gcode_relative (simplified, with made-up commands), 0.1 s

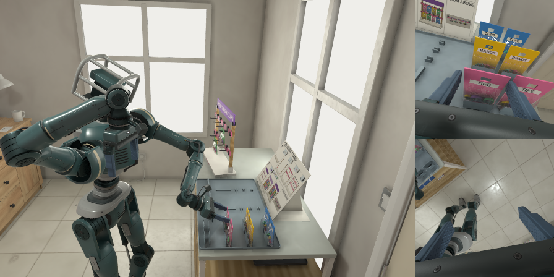R 333 -337 509, 1 0 -100, 0 -100 0, 110. L 564 78 94, 84 34 -43, 37 -93 -1, 76. Base. Camera 815 -1016 933, -28 88 -38, 95 32 3

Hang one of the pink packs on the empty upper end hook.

T2 G91 G1 X1.1 Y0.3 Z-0.6
